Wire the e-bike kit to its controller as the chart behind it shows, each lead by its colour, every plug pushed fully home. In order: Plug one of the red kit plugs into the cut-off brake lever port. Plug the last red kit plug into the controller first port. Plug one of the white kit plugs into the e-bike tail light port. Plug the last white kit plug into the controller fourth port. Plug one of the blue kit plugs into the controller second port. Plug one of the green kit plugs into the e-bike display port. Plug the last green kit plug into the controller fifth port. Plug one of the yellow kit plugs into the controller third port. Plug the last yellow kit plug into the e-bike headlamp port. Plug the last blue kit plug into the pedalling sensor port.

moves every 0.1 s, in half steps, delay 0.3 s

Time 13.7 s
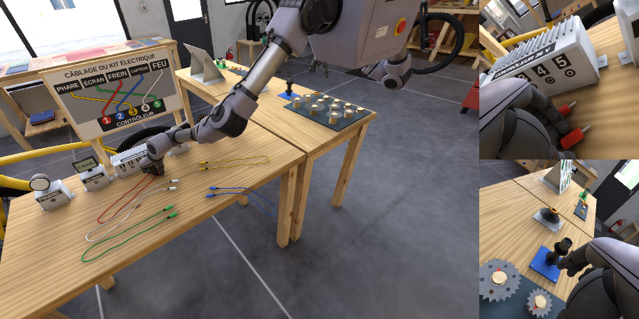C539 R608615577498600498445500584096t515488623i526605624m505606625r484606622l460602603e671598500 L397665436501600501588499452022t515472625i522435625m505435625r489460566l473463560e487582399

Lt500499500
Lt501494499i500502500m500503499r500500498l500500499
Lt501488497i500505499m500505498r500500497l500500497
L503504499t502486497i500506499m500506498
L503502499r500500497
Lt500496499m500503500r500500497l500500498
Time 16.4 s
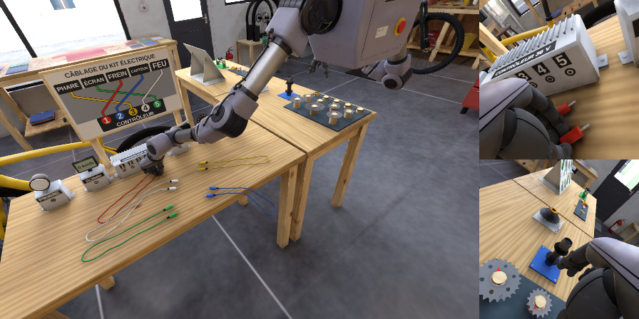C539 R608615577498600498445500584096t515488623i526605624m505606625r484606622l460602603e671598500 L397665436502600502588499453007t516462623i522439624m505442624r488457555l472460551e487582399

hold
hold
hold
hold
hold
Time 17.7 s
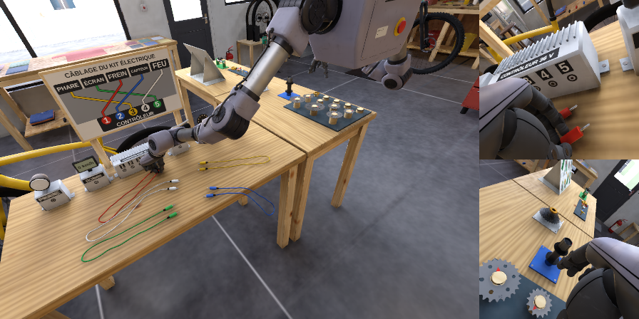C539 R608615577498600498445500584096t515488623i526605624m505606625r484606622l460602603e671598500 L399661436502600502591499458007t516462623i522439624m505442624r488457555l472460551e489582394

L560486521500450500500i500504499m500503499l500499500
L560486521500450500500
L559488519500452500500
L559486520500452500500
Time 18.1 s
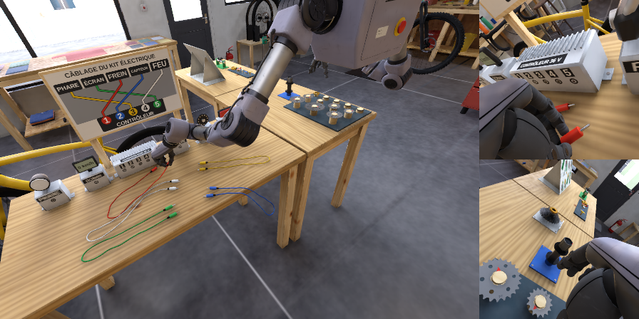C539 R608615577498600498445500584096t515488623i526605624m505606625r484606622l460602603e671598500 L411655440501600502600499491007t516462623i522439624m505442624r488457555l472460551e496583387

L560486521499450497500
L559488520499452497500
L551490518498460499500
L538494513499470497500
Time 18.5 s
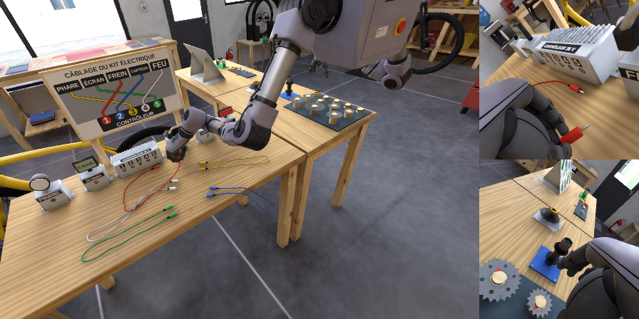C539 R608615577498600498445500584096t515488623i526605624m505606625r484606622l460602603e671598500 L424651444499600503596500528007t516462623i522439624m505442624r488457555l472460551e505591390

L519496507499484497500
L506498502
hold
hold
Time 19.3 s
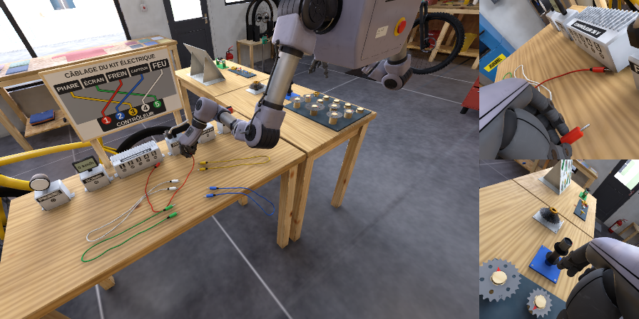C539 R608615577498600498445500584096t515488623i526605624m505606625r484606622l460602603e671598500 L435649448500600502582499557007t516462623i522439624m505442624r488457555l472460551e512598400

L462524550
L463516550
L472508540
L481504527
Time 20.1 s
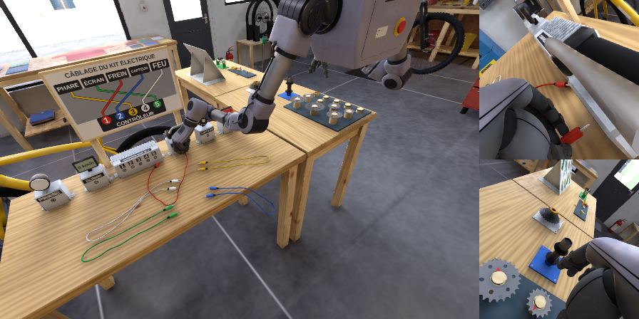C539 R608615577498600498446500584096t515488623i526605624m505606625r484606622l460602603e671598500 L422657465501600500584499554007t516462623i522439624m505442624r488457555l472460551e506600425

L491498513
L489498517501500503500
L493498512
L499500504i500502500
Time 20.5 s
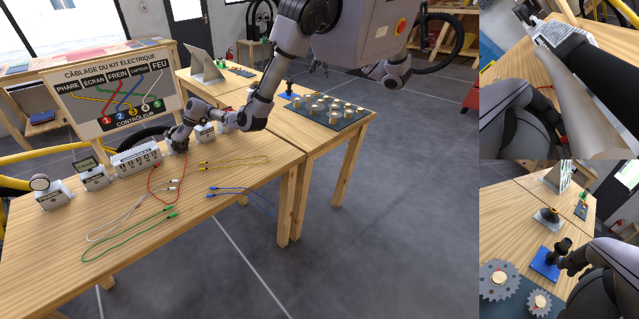C539 R608615577498600498445500584096t515488623i526605624m505606625r484606622l460602603e671598500 L421657467501600500584499554007t516462623i522439624m505442624r488457555l472460551e505599428

Lt500499500
Lt499507504i500497502m500499502r500503511l501503509
Lt499505503i500500501m500501502
Lt499503503i500501502m500502502
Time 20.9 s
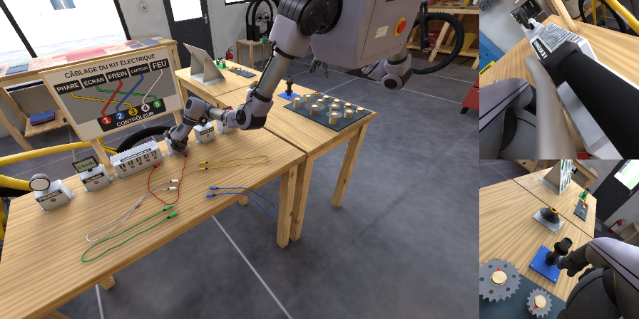C539 R608615577498600498445500584096t515488623i526605624m505606625r484606622l460602603e671598500 L420656469500600500584500554000t516457621i521443624m505445623r488457555l472460551e504599431

Lt499497500i500504500m500504500
L501498498500502500500t500503500i500499500m500496500
L506488490500510500500t500508500i501494500m500492500
L510478480502520501500t500511500i501490500m500488500
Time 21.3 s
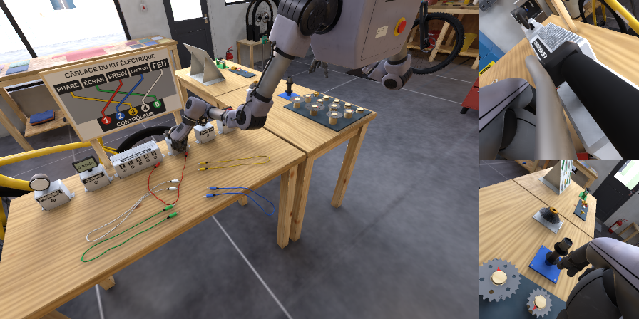C539 R608615577498600498445500584096t515488623i526605624m505606625r484606622l460602603e671598500 L420656469500600500584500554003t515462624i521443626m505445625r489460566l473463560e504599431

L509472476502532501500m500492500
L507466477502544501500
L503464482503550499500
L499468485503548499500
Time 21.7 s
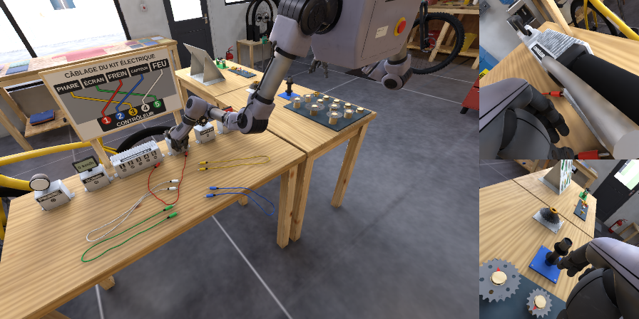C539 R608615577498600498445500584096t515488623i526605624m505606625r484606622l460602603e671598500 L421653467500600501590500544017t515469624i522437625m505437625r489460566l473463560e506599425

L500474489502540501500
L500482494500530500500
L501492496501516498500
hold
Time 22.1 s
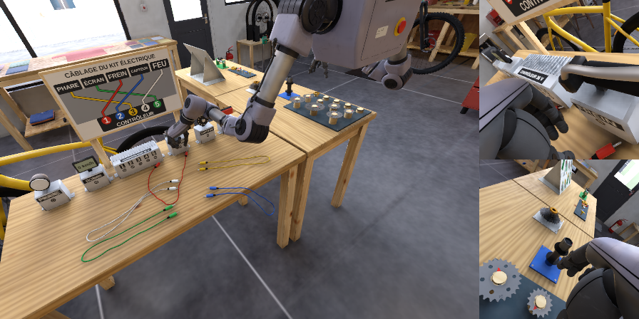C539 R608615577498600498445500584096t515488623i526605624m505606625r484606622l460602603e671598500 L422646463500600502599500510022t515471624i522434625m505435625r489460566l473463560e504596407

L500500500
L499500502500500500500
hold
L499504502
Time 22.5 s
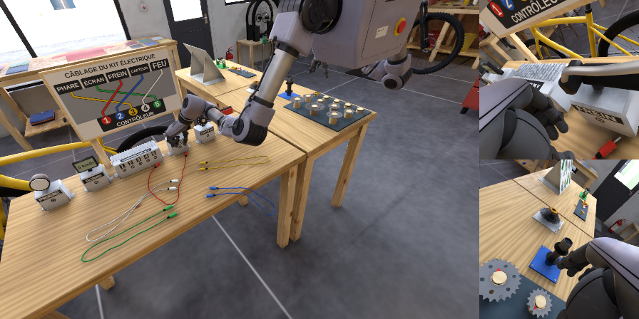C539 R608615577498600498445500584096t515488623i526605624m505606625r484606622l460602603e671598500 L422644462501600502600499500022t515471624i522434625m505435625r489460566l473463560e502593400

L500524511500496500500
L501548520500490500500
L503564527500488500500
L501570526500490500500
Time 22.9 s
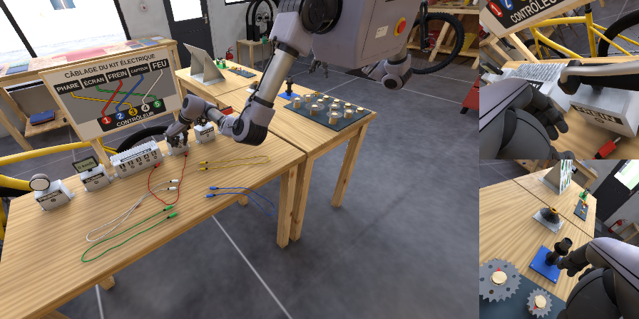C539 R608615577498600498445500584096t515488623i526605624m505606625r484606622l460602603e671598500 L422645462501600502600499500022t515471624i522434625m505435625r489460566l473463560e502594401

L502560516
L502544505499498502500
L501532498
L501522498
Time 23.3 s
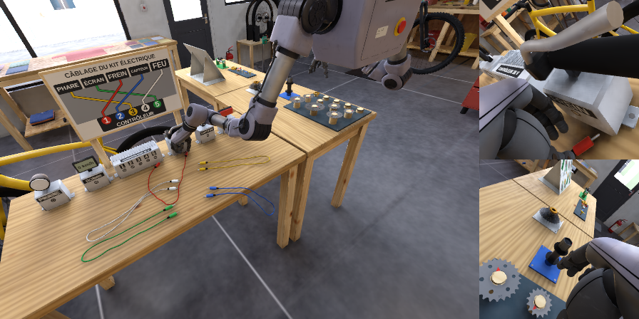C539 R608615577498600499446500584096t515488623i526605624m505606625r484606622l460602603e671598500 L422659468501600502600499508022t515471624i522434625m505435625r489460566l473463560e507599413

L501512498500500500500
hold
hold
L503504499t500499500i500501500m500501500
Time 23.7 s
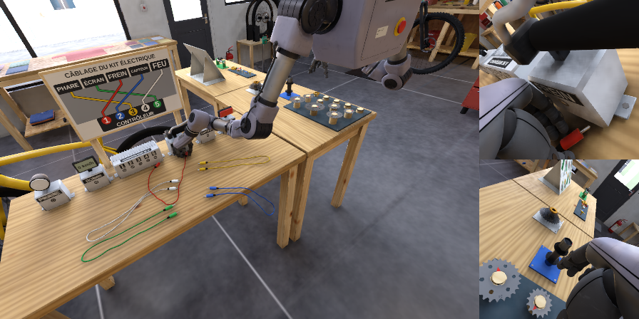C539 R608615577498600498445500584096t515488623i526605624m505606625r484606622l460602603e671598500 L422665468500600502600500508022t515472624i522435625m505435625r489460566l473463560e508600417

Lt500495500i500504500m500504500
hold
Li500504500m500504500
Lt501494500i500504500m500504500
L501508498i500504500m500504500
Lt501493499i500505500m500504500
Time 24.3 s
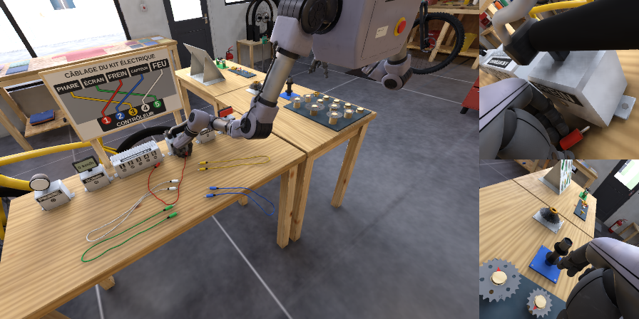C539 R608615577498600498445500584096t515488623i526605624m505606625r484606622l460602603e671598500 L422665468501600502600499508017t514470625i522438625m505438625r489460566l473463560e508600417

L501508496t501491499i500505500m500504500
Li500505500m500504500
Lt501491499i500505500m500504500
L501506496t501496499i500500499m500505500
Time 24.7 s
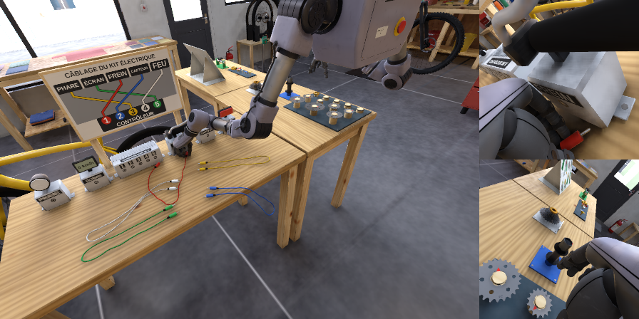C539 R608615577498600498445500584096t515488623i526605624m505606625r484606622l460602603e671598500 L422665468501600502600499508012t514470625i521443625m505443625r489460566l473463560e508600417

Lt502490497i500503498m500501499
L501504496t502483495i499507497m500503497r500500498l500500498
Lt503476492i499510497m500506496r500500497
Li499511496l500500497
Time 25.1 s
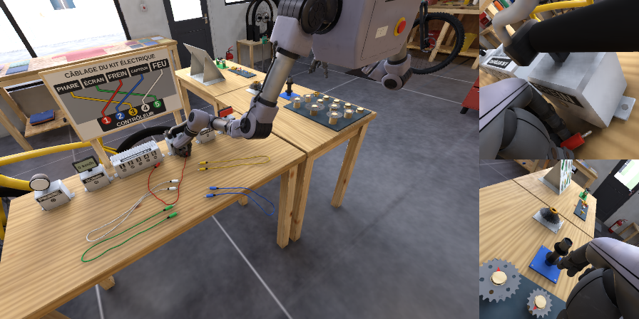C539 R608615577498600498445500584096t515488623i526605624m505606625r484606622l460602603e671598500 L422664468501600502600499508008t514469626i521445626m505447626r489460566l473463560e508600417

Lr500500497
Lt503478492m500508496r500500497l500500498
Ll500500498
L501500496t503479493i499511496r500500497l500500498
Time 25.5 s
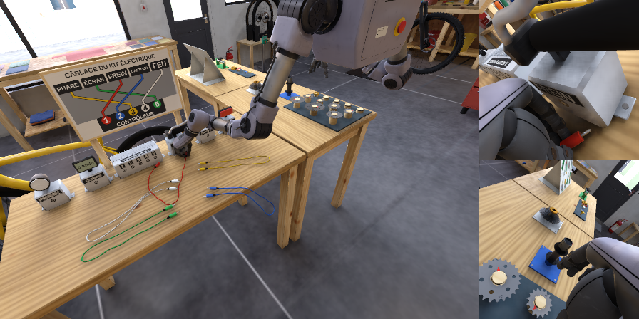C539 R608615577498600498445500584096t515488623i526605624m505606625r484606622l460602603e671598500 L422665468501600502600499508005t514466625i521444626m505446625r489460563l473463557e508600417

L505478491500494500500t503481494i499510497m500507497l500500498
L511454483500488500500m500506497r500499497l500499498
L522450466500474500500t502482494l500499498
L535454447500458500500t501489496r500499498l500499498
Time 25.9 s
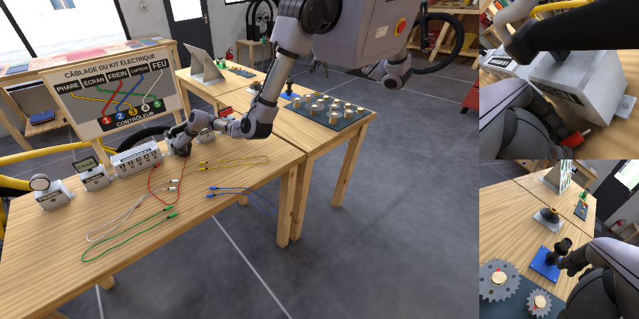C539 R608615577498600498445500584096t515488623i526605624m505606625r484606622l460602603e671598500 L422664468501600502600499509005t514465625i521444626m505446625r489460560l473463555e508600417

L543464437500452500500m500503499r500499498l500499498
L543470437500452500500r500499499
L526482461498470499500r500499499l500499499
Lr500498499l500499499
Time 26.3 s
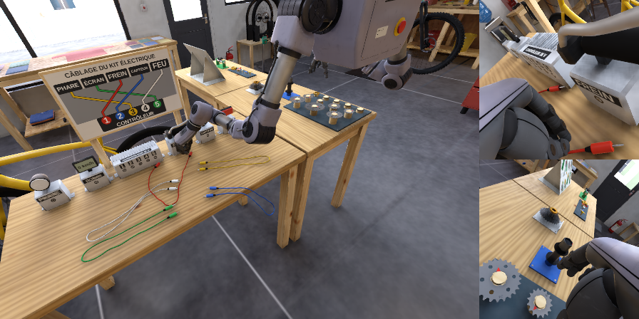C539 R608615577498600498445500584096t515488623i526605624m505606625r484606622l460602603e671598500 L428654459500600503595499532000t515457623i521448625m505450623r488459557l473462552e510599409

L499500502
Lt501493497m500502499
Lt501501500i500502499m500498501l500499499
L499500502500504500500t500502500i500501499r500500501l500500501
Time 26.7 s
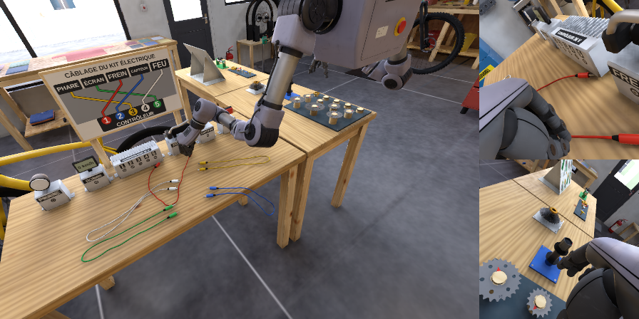C539 R608615577498600498445500584096t515488623i526605624m505606625r484606622l460602603e671598500 L433650452499600502588500548000t515457623i521448625m505450623r488457556l472460551e512598403

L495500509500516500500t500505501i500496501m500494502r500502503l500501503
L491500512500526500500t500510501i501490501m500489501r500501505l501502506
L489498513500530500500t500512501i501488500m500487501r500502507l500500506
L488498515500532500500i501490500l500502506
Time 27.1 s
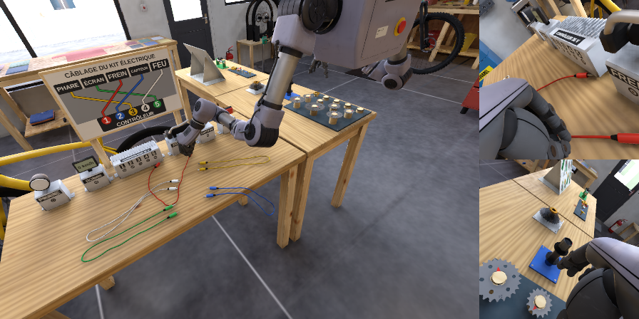C539 R608615577498600498445500584096t515488623i526605624m505606625r484606622l460602603e671598500 L433651453499600502589500546000t515459623i521448625m505448624r488457556l472460551e512599403

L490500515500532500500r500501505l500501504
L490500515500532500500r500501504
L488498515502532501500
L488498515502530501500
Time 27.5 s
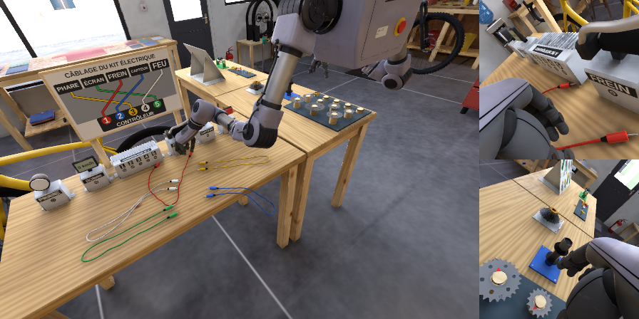C539 R608615577498600498445500584096t515488623i526605624m505606625r484606622l460602603e671598500 L430650456500600502597500524020t515471624i522436625m505435625r489459563l473462558e510597400

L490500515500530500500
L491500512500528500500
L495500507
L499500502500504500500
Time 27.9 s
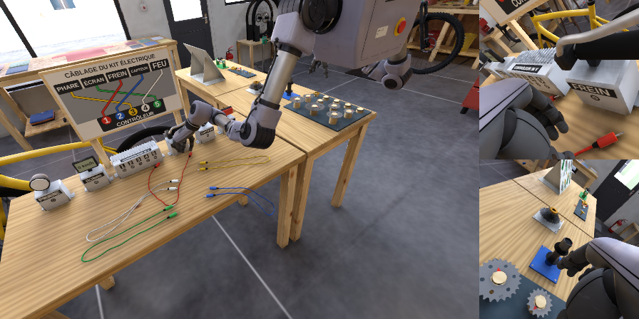C539 R608615577498600498445500584096t515488623i526605624m505606625r484606622l460602603e671598500 L428650459500600502600500500022t515472624i522435626m505435625r489460566l473462560e508595398

hold
hold
L499514513503502499500
L501532526
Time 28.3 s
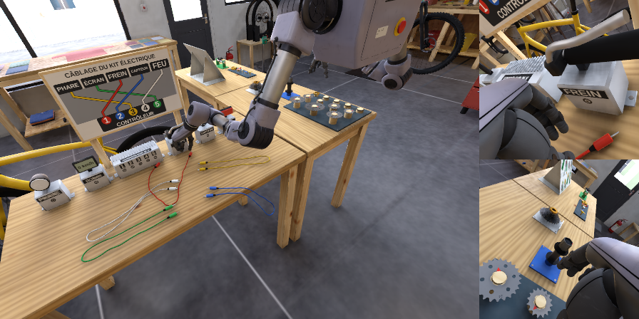C539 R608615577498600498445500584096t515488623i526605624m505606625r484606622l460602603e671598500 L427650460500600501600500490022t515472624i522435626m505435625r489460566l473462560e507594397

L503544531
L503548525
L501542513
L500532504
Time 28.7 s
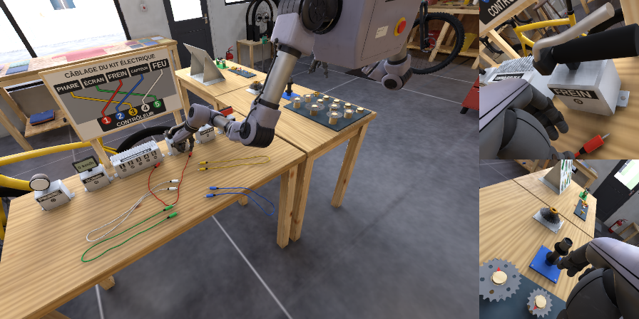C539 R608615577498600498446500584096t515488623i526605624m505606625r484606622l460602603e671598500 L427655464501600503599499489022t515472624i522434626m505435625r489460566l473462560e508596400

L501524498
L501520496500500500500
hold
hold
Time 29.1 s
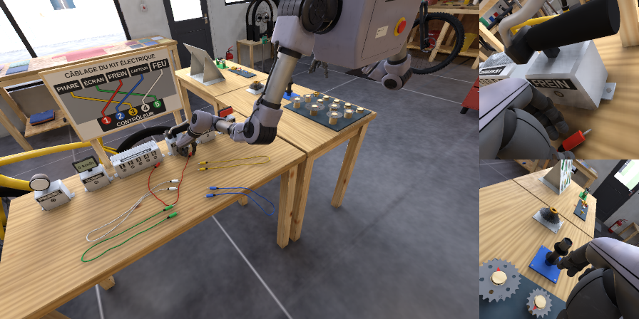C539 R608615577498600498445500584096t515488623i526605624m505606625r484606622l460602603e671598500 L427663467501600502599499489022t515472624i522434626m505435625r489460566l473462560e511600408

Li500499500
hold
Lt500499500i500502500m500501500
L503504499500500500500t500496500i500504500m500504500
Li500505500
L503504499500500500500t500496500i499505500m500504500
L503504499t500496500i500505500m500504500
Lt501496500i500505500m500504500
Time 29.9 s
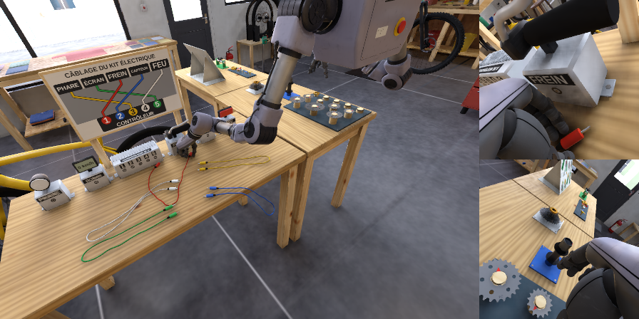C539 R608615577498600498445500584096t515488623i526605624m505606625r484606622l460602603e671598500 L427665466500600503599500489020t515471624i522436625m505436625r489460566l473462560e511600409

L501508498t501495500i499506500m500504500
Lt501494500i499506500m500505500
Lt501495499i500501499
Lt501497499i500500499m500505500
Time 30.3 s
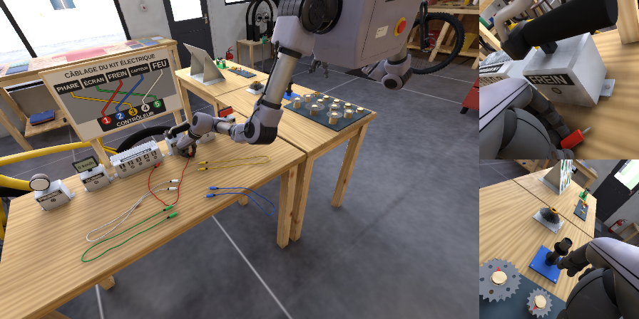C539 R608615577498600498445500584096t515488623i526605624m505606625r484606622l460602603e671598500 L427665467500600503599500489012t514469625i521442626m505442625r489460566l473462560e511600408

Lt501493499i500504499m500500499
L503506499t501489498i499507499m500501499r500500498l500500499
Lt501484496i499509498m500502498r500500497l500500497
L503504499t502484495m500504498
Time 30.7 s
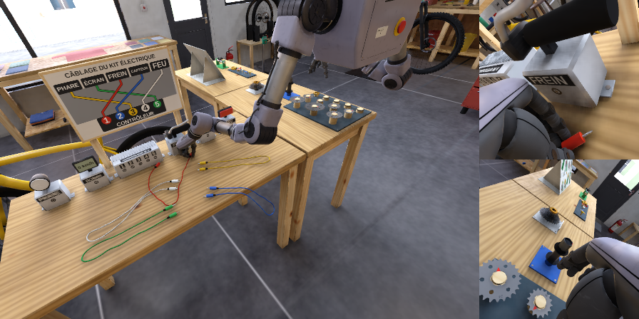C539 R608615577498600498445500584096t515488623i526605624m505606625r484606622l460602603e671598500 L427665467501600503599500489009t514469625i521444625m505446625r489460566l473462560e511600408

Lt502484495i499509497m500505498r500500497
Lr500500497l500500498
Ll500500498
Lr500500497l500500498
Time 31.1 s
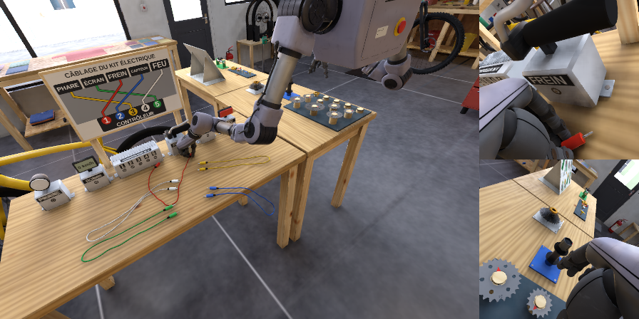C539 R608615577498600498446500584096t515488623i526605624m505606625r484606622l460602603e671598500 L427665467501600503599500489006t514467625i521446626m505446625r489460564l473462557e511600408

Ll500500498
Lr500499497l500499498
L501502498
L501500498
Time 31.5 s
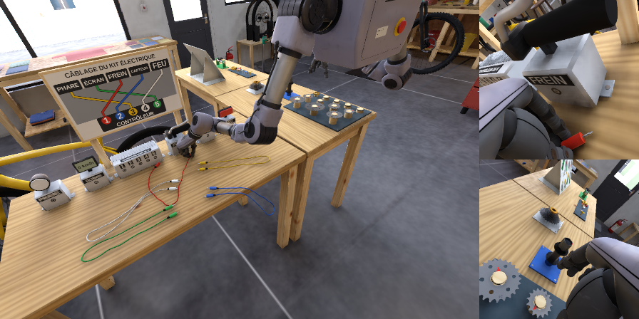C539 R608615577498600498445500584096t515488623i526605624m505606625r484606622l460602603e671598500 L427665467500600503599500489006t514467625i521446626m505447625r489460560l473462555e511600408

L501494498r500499498l500499498
L501488498
hold
L500496500r500499499l500499499
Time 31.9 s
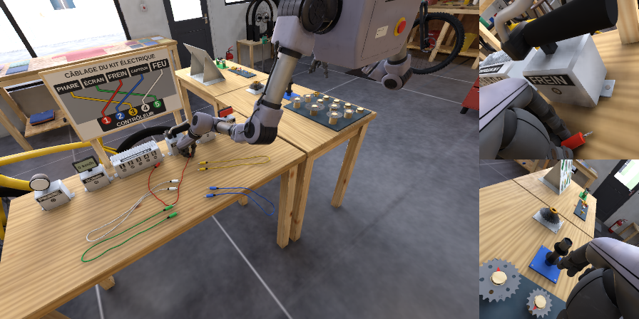C539 R608615577498600498445500584096t515488623i526605624m505606625r484606622l460602603e671598500 L427664467500600503599500489006t514467625i521445627m505446625r488459558l473461553e511600408

hold
hold
L503484493500492500500
L506470483500482500500
L513468471500468500500
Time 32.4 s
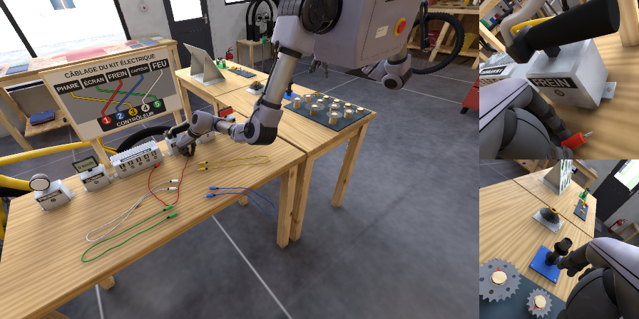C539 R608615577498600498445500584096t515488623i526605624m505606625r484606622l460602603e671598500 L428663466500600503599500489006t514467625i521445627m505446625r488458556l472460551e511600407

L516468463500458500500
L520472460500454500500
L518476458500452500500
L518478458498452499500
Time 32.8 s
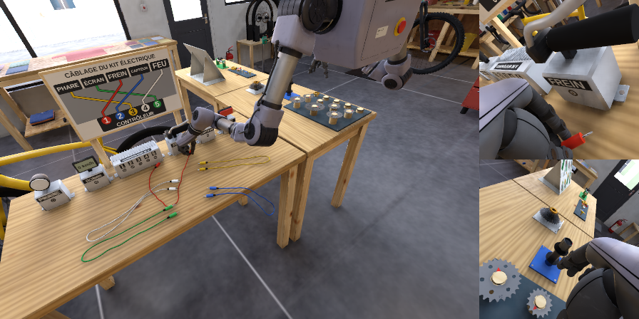C539 R608615577498600498445500584096t515488623i526605624m505606625r484606622l460602603e671598500 L429658463500600503600500503006t514466625i521445627m505446625r488457556l472460551e512599404

L518478460498454499500
L515482467498462499500
L512488475499470497500
L505494487
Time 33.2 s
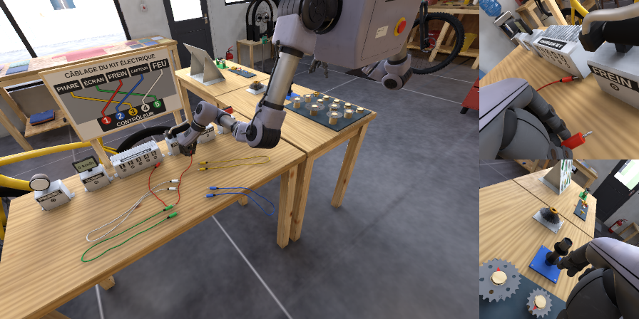C539 R608615577498600498445500584096t515488623i526605624m505606625r484606622l460602603e671598500 L433652454499600503593500538005t514466625i521445627m505447625r488457556l472460551e513598401

L500498496498496499500
L500500500
hold
hold
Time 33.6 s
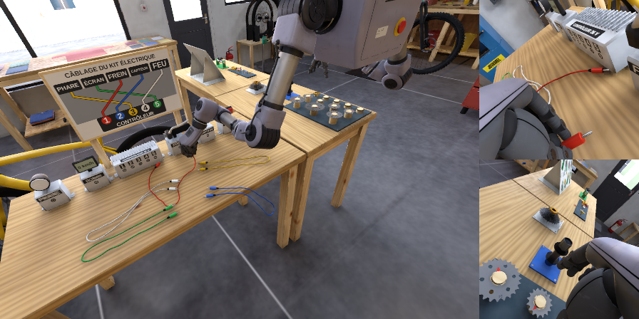C539 R608615577498600498445500584096t515488623i526605624m505606625r484606622l460602603e671598500 L436649448499600503582500557005t514466625i521445627m505447625r488457556l472460551e512598400

L487506510500496500500
L475516527498490499500
L464522542498488499500
L459528551498488499500
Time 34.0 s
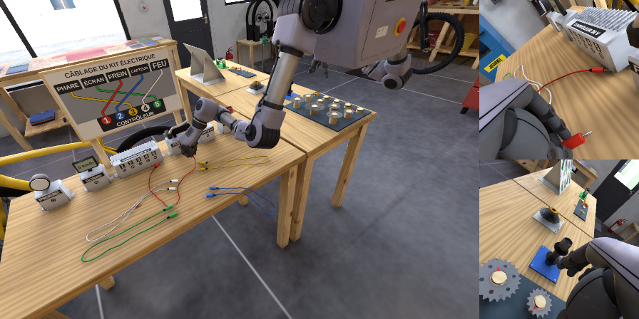C539 R608615577498600498445500584096t515488623i526605624m505606625r484606622l460602603e671598500 L436649448499600502582500557005t514466625i521445627m505447625r488457556l472460551e512598400

L456524552498492499500
L456516554
L466508545
L478502528
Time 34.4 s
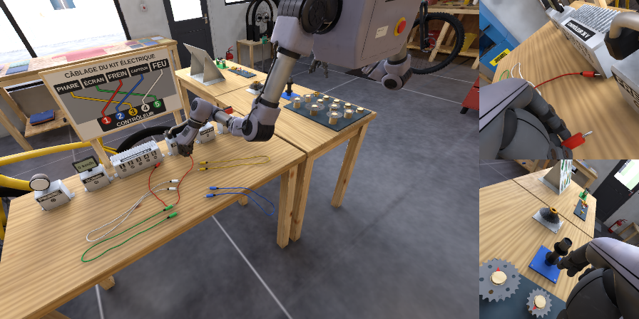C539 R608615577498600499446500584096t515488623i526605624m505606625r484606622l460602603e671598500 L429654456500600501577500564005t514466625i521445627m505447625r488457556l472460551e509600416

L491502512
hold
hold
L499500502
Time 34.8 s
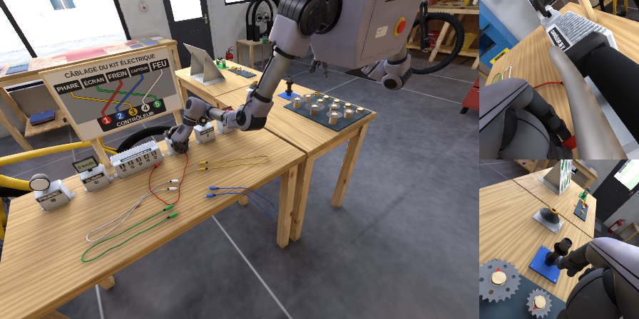C539 R608615577498600499445500584096t515488623i526605624m505606625r484606622l460602603e671598500 L421656465500600500576500565005t514466625i521445627m505447625r488457556l472460551e504599430

L496500505
L493500506
L495498507
hold
hold
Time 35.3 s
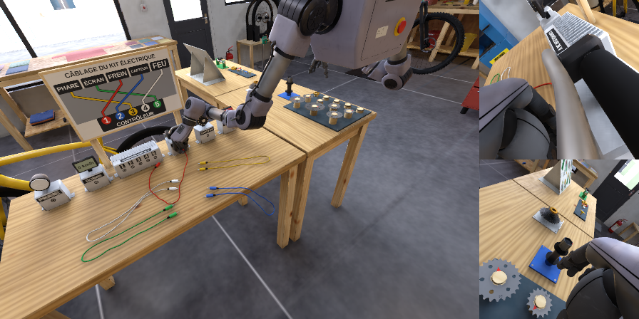C539 R608615577498600498445500584096t515488623i526605624m505606625r484606622l460602603e671598500 L420656466500600500576500565005t514466625i521445627m505447625r488457556l472460551e504598431

hold
L495500507
L491498513502500501500
hold
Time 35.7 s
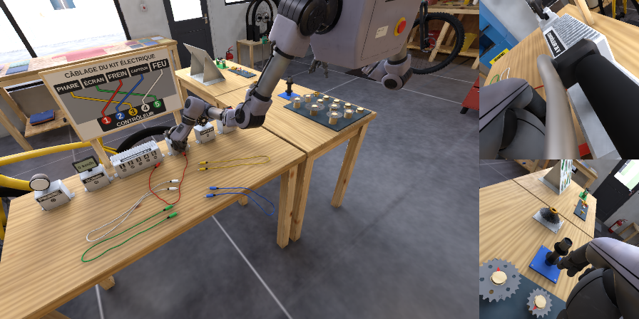C539 R608615577498600498445500584096t515488623i526605624m505606625r484606622l460602603e671598500 L420656467500600500576500565000t514459623i521450625m505450623r488457556l472460551e504598432

hold
L501502498
Lt501500500i500502499m500498501r500499500
Lr500500502l500501501
